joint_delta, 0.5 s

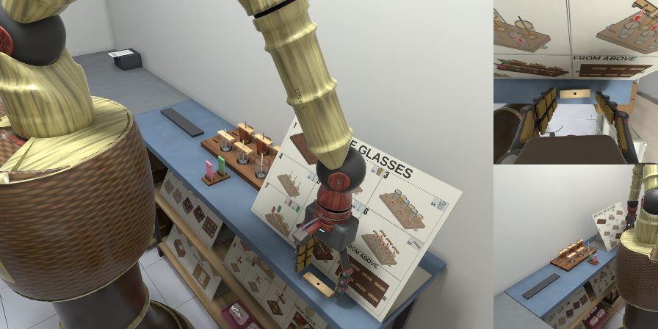R joints 71 39 39 75 -1 26 -58, 222 -564 40, -1 0 -100, -22 -98 0, 85. Torso joints 363. Camera -273 -730 666, 66 49 -57, 60 -80 1

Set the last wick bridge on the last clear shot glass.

R500518503489499490501500
